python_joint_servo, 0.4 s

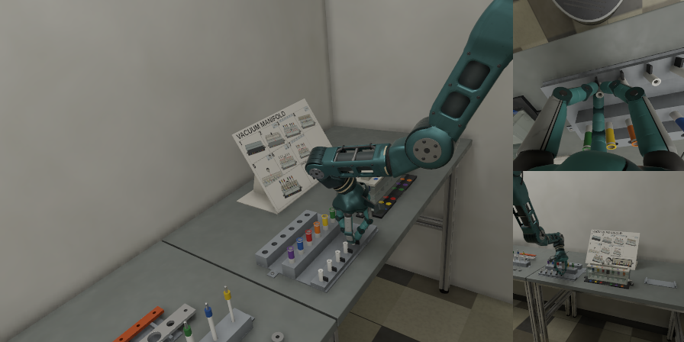R joints -30 17 63 -26 -112 -43, 392 126 41, 0 0 -100, 36 93 0, 6, tips 0 -10 152, 10 6 153, -11 6 152. Torso joints 828. Base. Camera -323 682 674, 84 -36 -41, -45 -88 -15
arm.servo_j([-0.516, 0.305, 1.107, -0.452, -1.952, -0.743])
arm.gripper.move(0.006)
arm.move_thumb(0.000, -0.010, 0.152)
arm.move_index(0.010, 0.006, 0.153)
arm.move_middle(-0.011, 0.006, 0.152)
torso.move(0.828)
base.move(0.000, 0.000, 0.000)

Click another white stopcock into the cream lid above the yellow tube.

arm.servo_j([-0.524, 0.287, 1.153, -0.485, -1.945, -0.814])
arm.gripper.move(0.000)
arm.move_thumb(0.000, 0.003, 0.145)
arm.move_index(-0.005, -0.003, 0.142)
arm.move_middle(0.005, -0.003, 0.143)
